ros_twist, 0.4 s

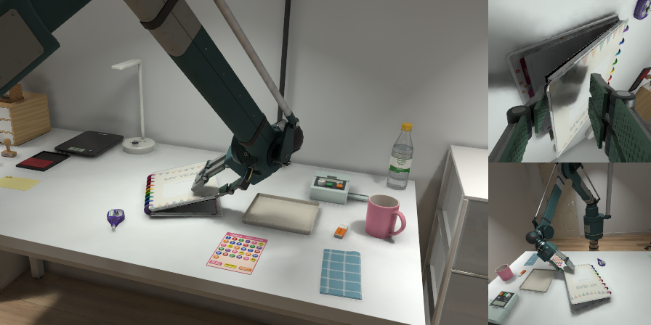R 831 585 72, -36 66 -65, -71 26 65, 53. Camera 320 -523 653, 45 81 -38, 88 -47 4

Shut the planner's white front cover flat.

twist: {linear: {x: 0.003, y: -0.001, z: -0.036}, angular: {x: 0.02, y: 0.05, z: 0.00}}
gripper: {position: 0.054}
